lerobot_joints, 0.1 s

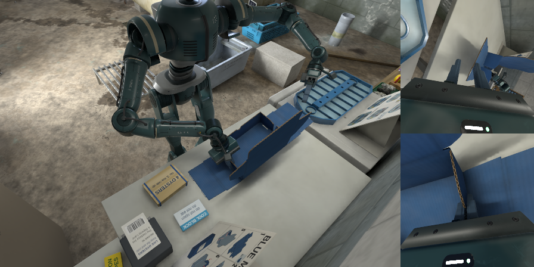R joints 54 41 -74 101 48 -61 -111, 517 -127 23, 41 24 -88, -7 -95 -30, 3. L joints 70 79 -84 96 126 -45 -160, 493 326 141, 40 -62 -67, 21 -65 73, 30. Torso joints 446. Base. Camera 803 -549 802, -49 41 -77, 60 80 4
{"right_j1.pos": 54.4, "right_j2.pos": 41.0, "right_j3.pos": -74.0, "right_j4.pos": 100.9, "right_j5.pos": 48.5, "right_j6.pos": -61.5, "right_j7.pos": -111.2, "right_grip.pos": 2, "left_j1.pos": 70.4, "left_j2.pos": 78.5, "left_j3.pos": -83.6, "left_j4.pos": 96.5, "left_j5.pos": 125.7, "left_j6.pos": -45.4, "left_j7.pos": -160.2, "left_grip.pos": 27, "t1.pos": 445.8, "forward.pos": 0.0, "left.pos": 0.0, "turn_left.pos": 0.0}

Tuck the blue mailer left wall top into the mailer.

{"right_j1.pos": 53.5, "right_j2.pos": 40.9, "right_j3.pos": -74.2, "right_j4.pos": 100.5, "right_j5.pos": 46.9, "right_j6.pos": -60.0, "right_j7.pos": -110.7, "right_grip.pos": 0, "left_j1.pos": 64.2, "left_j2.pos": 75.9, "left_j3.pos": -83.2, "left_j4.pos": 93.7, "left_j5.pos": 134.3, "left_j6.pos": -41.9, "left_j7.pos": -167.0, "left_grip.pos": 40, "t1.pos": 445.4, "forward.pos": -0.1, "left.pos": 0.0, "turn_left.pos": 0.0}
